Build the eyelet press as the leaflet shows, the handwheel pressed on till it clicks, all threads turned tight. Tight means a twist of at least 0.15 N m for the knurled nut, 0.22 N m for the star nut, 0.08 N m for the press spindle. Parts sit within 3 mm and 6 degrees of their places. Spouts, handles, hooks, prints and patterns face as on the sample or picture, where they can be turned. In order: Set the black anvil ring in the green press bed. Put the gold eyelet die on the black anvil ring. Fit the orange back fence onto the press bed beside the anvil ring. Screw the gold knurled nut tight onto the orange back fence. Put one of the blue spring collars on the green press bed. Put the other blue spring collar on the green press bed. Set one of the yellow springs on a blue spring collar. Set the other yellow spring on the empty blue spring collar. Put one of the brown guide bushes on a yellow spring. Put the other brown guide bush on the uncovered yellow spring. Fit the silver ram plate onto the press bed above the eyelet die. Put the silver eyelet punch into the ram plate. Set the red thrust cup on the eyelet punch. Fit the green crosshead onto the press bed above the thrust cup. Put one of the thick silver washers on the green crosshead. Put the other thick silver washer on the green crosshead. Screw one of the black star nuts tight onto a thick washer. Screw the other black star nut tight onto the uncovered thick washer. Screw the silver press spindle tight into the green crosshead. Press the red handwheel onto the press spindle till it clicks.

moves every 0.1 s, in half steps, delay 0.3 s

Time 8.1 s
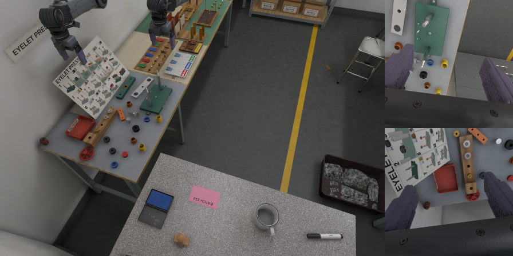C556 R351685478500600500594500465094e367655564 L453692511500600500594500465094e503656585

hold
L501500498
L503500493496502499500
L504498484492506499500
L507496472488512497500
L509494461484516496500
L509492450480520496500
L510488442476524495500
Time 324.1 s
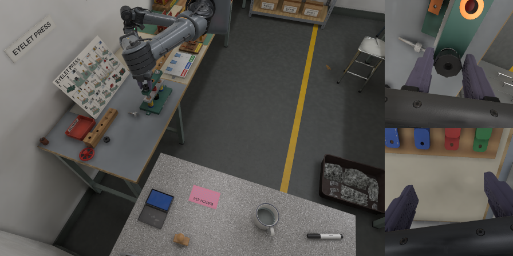C556 R391750596500600500488500401094e478719602 L425737482499600500600501506042e446637420

L501500498500394500500
L500500500500394500500
L500500500503394499500e502502501
L500500500502394501500
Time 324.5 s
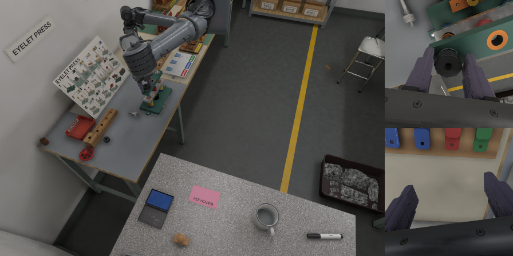C556 R391750596500600500488500401094e478720602 L425737482499600500564500577042e446638419

L500500500500394500500
L502500501501394498500
L500500500500394500500e501498498
L500500500500394500500
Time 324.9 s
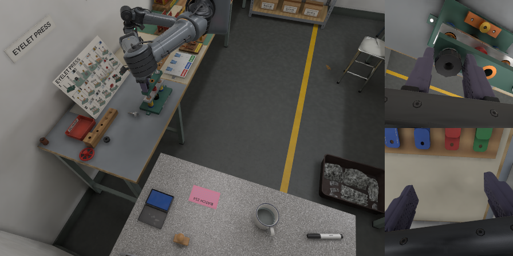C556 R391750596500600500488500401094e478720601 L425737482499600500488500599042e447639419

L500500500500394500500
L500500500500394500500
L500500500502394501500e503500499
L500500500502394501500
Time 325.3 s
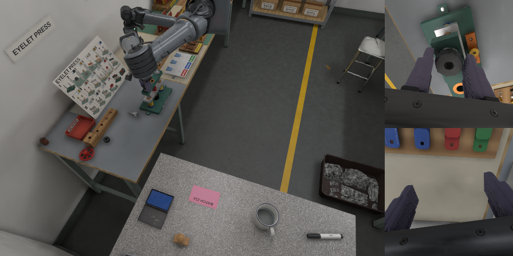C556 R391750596500600500488500401094e478720602 L425737482499600500420499560042e447640419

L500500500501394498500
L500500500501400498484
L498500499500426500500
L500500500500458500500
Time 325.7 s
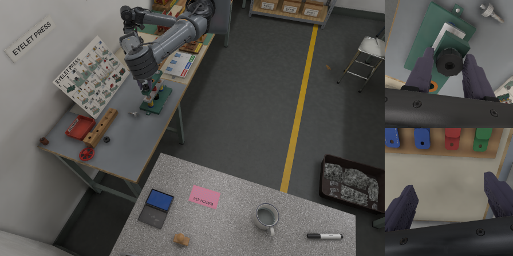C556 R391750596500600500488500401094e478719602 L425737482499600500401499483042e447641418

L500500500500482500500
hold
hold
hold
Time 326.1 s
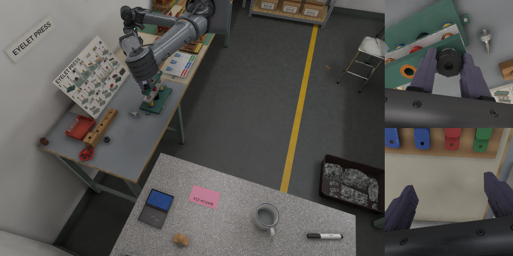C556 R391750596500600500488500401094e478719602 L425737482499600500420499440033e447642418

L502500501500500500490
Le499494502
hold
hold
L502500501500546500500
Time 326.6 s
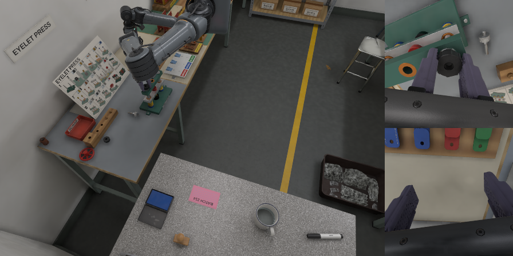C556 R391750596500600500488500401094e478719602 L425737482499600500421499439032e447641418

L502500501500590500500
L502500501500606500500e499496502
L502500501500608500500
L502500501500606500500
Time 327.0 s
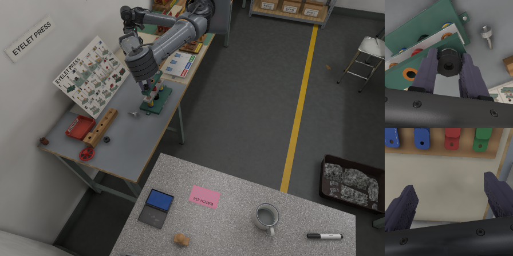C556 R391750596500600500488500401094e478719602 L425737482499600500405499468032e447641418

L502500501500606500500e496490505
L502500501499606502500
L502500501499606502500
L502500501499606502500
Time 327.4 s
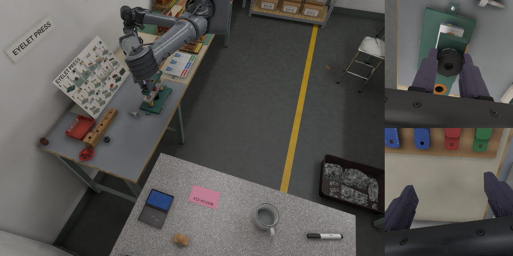C556 R391750596500600500488500401094e478720601 L425737482500600501412499547032e447640418

L501500503499606502500e497492503
L501500503499606502500
L501500503499606502500
L501500503499606502500
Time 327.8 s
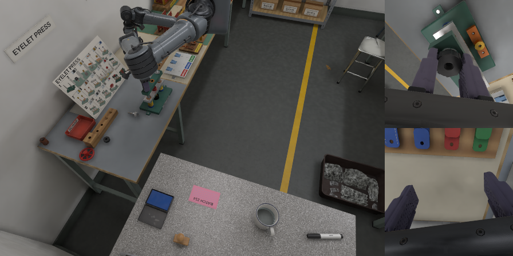C556 R391750596500600500488500401094e478720602 L425738482500600500474499596032e447639419

L501500503499606502500e496492505
L501500503497608501500
L501500503497608501500
L501500503499606502500
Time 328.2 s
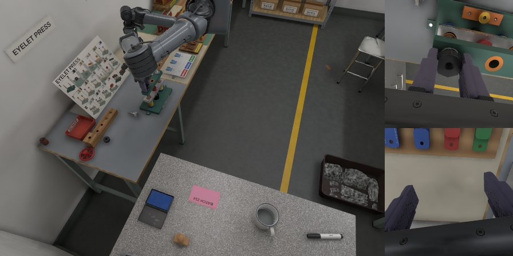C556 R391750596500600500488500401094e478720602 L425738482499600501552500585032e447638419

L501500503499606502500e496492505
L501500503499606502500
L501500503499606502500
L501500503499606502500
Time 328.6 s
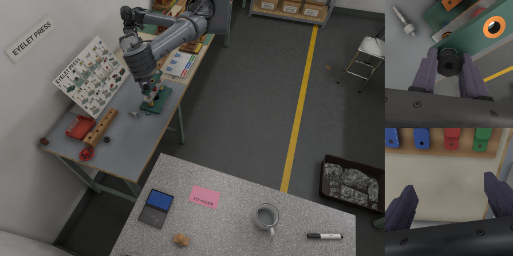C556 R391750596500600500488500401094e478720602 L425738482500600501598500521032e446637419

L501500503499602502510e497494503
L501500503499574502500
L501500503499534502500
L501500503501472503500
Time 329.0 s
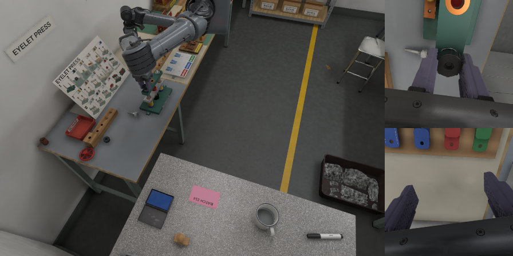C556 R391750596500600500488500401094e478720602 L425738482500600500583500444032e446636420

L502500501501420503500
L501500498500398500500e499500502
L498500499500394500500
L497500501500394500500
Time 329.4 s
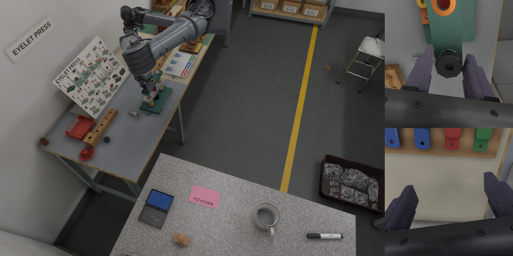C556 R391750596500600500488500401094e478720602 L425738482499600500590501457042e446637419

L500500500500394500500
L500500500500394500500e501502498
L500500500502394501500
L500500500502394501500
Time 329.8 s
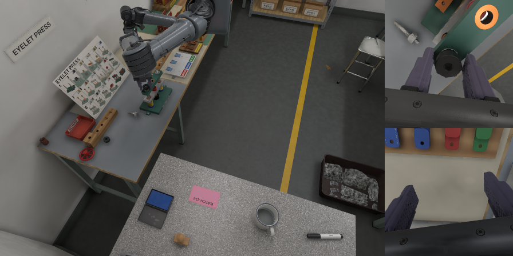C556 R391750596500600500488500401094e478720602 L425738482499600500593500536042e446637420

L500500500500394500500e501504498
L500500500500394500500
L500500500500394500500e501500498
L500500500501394498500
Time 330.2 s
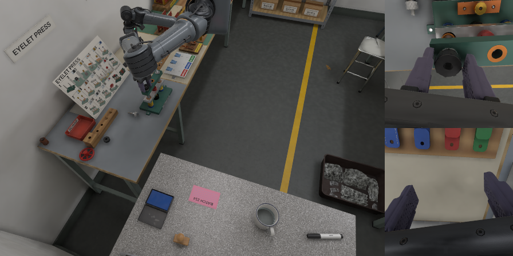C556 R391750596500600500488500401094e478720601 L425738482499600500538500592042e447638419

L500500500500394500500
L500500500500394500500e500502500
L500500500502394501500
L498500499502394501500
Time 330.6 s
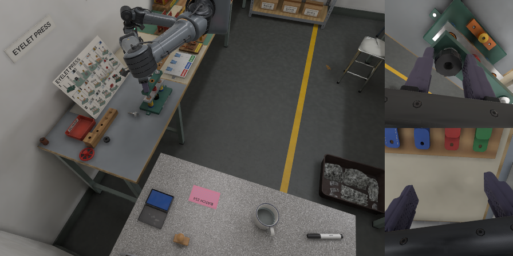C556 R391750596500600500488500401094e478720602 L425738482499600500459500591042e447639419

Re500502500 L500500500500394500500e500502500
L500500500500394500500
L500500500501394498500
L502500501503394499500e502502501
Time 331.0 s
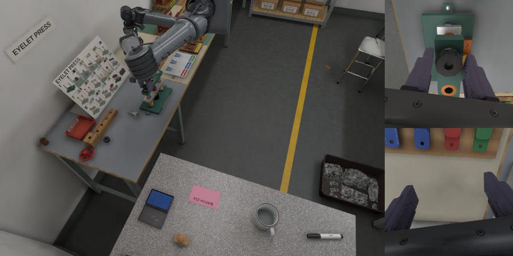C556 R391750596500600500488500401094e478719602 L425738482499600500406499533042e447640419

L500500500500398500484
L500500500500428500500
L500500500500466500500
L500500500500522500500
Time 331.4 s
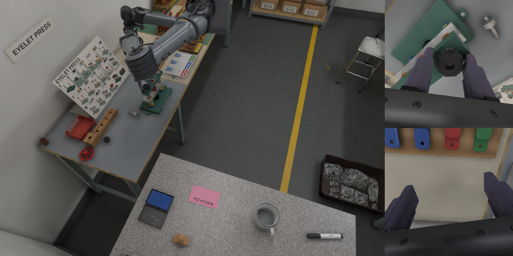C556 R391750596500600500488500401094e478719602 L425738482499600500411499455042e447641418

L500500500500570500500
L500500500500592500500e500492500
L502500501500596500492
L502500501500594500500
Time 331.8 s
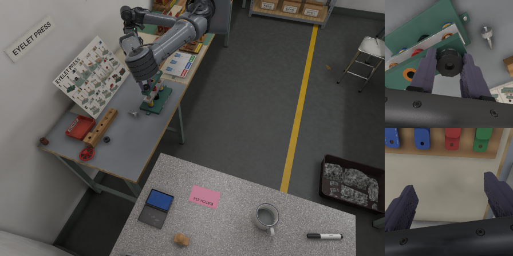C556 R391750596500600500488500401094e478719602 L425738482499600500406499465031e447641418

L502500501498594499500
L500500500497596501504e497496501
L500500500497590501490
L500500500497566501500
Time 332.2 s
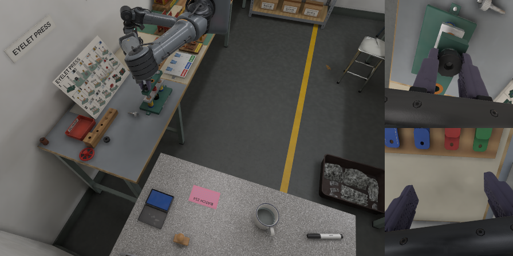C556 R391750596500600500488500401094e478719602 L425738482499600501407499536030e447640418

L500500500499540502500
L500500500499518502500
hold
hold
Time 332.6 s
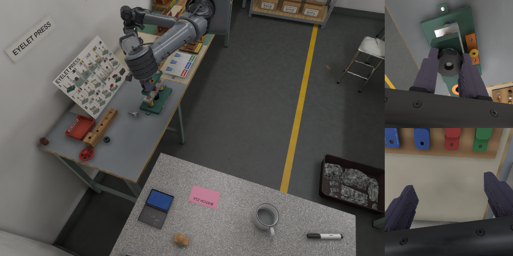C556 R391750596500600500488500401094e478720601 L425738482499600501436499577030e447640418

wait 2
L500500500500520500500e496494505
L500500500499540502500
L500500500499544502500
L500500500497544501500
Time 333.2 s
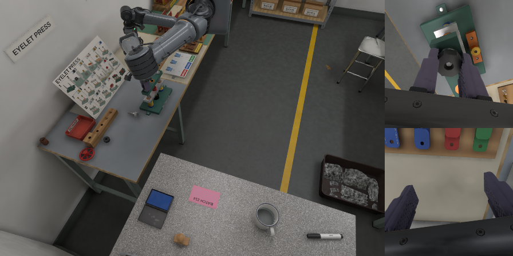C556 R391750596500600500488500401094e478720602 L425738482500600501443499582030e447640419

L499500502497546501500
L499500502499546502500
L499500502499544502500e497490503
L500500500499544502500
